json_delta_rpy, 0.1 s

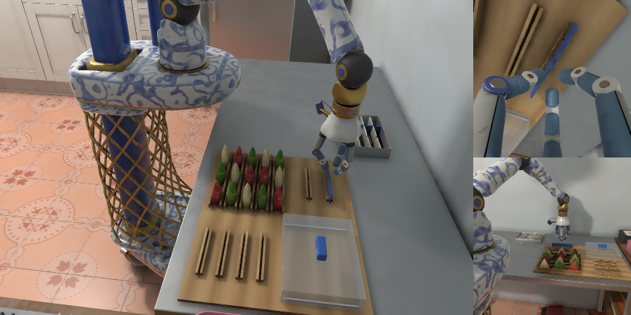R 506 -297 74, 0 0 -100, 100 2 0, 19, tips 0 -18 147, 15 9 146, -15 9 147. Base. Camera 354 -1044 629, -10 80 -60, 99 13 2

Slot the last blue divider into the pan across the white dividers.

{"arm": {"position": {"x": 0.0, "y": -0.1, "z": -3.8}}}
